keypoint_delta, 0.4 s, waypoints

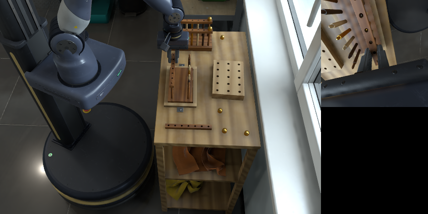R 15 885 884, 0 100 0, -100 0 7, 15. Base. Camera 992, -3 80 60, 100 4 0

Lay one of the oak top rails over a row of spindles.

R500503500484500500515500498 B500500500
